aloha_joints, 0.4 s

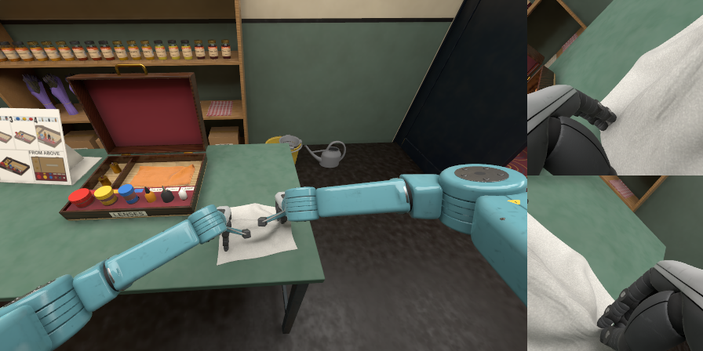R joints 79 29 -103 102 -147 69 -90, 504 -96 68, 0 0 -100, 100 0 0, 0, tips 13 41 122, 22 50 125, 4 51 126. L joints 45 22 -66 93 12 -75 64, 508 81 16, 0 0 -100, -100 0 0, 96, tips 15 9 124, 21 -103 125, 4 -103 125. Torso joints 371. Base. Head -5 42. Camera 131 -7 594, 74 -6 -67, -9 -100 0
[0.790, 0.376, -1.150, 1.618, 0.218, -1.307, 1.115, 1.00, 0.015, 0.009, 0.124, 0.021, -0.103, 0.125, 0.004, -0.103, 0.125, 1.388, 0.507, -1.805, 1.781, -2.566, 1.201, -1.565, 0.00, 0.013, 0.041, 0.122, 0.022, 0.050, 0.125, 0.004, 0.051, 0.126, 0.371, 0.000, 0.000, 0.000, -0.086, 0.734]

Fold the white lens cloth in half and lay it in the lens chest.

[0.789, 0.372, -1.150, 1.604, 0.217, -1.296, 1.113, 1.00, 0.015, 0.009, 0.124, 0.021, -0.103, 0.125, 0.003, -0.103, 0.125, 1.387, 0.506, -1.805, 1.779, -2.566, 1.201, -1.566, 0.00, 0.018, 0.065, 0.111, 0.019, 0.031, 0.116, 0.005, 0.041, 0.120, 0.371, 0.000, 0.000, 0.000, -0.084, 0.733]
